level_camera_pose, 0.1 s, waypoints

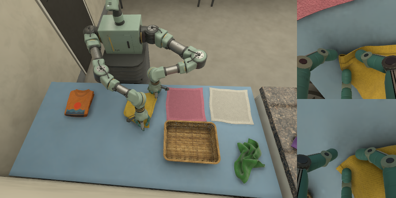R -105 1011 368, 4 93 -37, -9 37 92, 35, tips 0 -25 147, 22 13 146, -22 13 146. L -17 1015 622, -1 100 0, 9 0 -100, 35, tips 0 25 147, 22 -13 147, -22 -13 147. Base. Camera 1835, -6 87 49, 100 7 0
R474753342504593463491537592035t500500500i500500500m500500500 L496754406499600500509500400035t500500500i500500500m500500500 B500500500

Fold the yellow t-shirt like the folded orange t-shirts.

R474753342504593463490537592035i501500500 L495754406
